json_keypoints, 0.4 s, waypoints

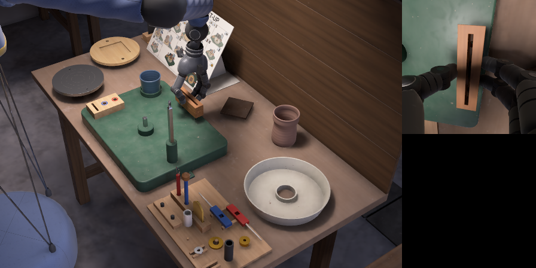R 682 -399 880, -14 0 -99, 99 1 -14, 29, tips 0 -26 176, 15 26 178, -15 26 178. Base. Camera -170 -1779 2106, 41 63 -65, 84 -55 0
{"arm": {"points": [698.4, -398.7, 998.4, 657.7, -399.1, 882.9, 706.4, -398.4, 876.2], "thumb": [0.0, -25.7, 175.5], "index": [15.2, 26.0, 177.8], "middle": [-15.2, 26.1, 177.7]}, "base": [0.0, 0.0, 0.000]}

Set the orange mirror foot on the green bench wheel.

{"arm": {"points": [697.4, -401.9, 991.6, 662.7, -399.3, 875.5, 696.8, -399.0, 870.4], "thumb": [0.0, -6.9, 169.0], "index": [15.2, 9.0, 171.8], "middle": [-15.2, 10.4, 172.6]}, "base": [-0.1, 0.0, 0.000]}
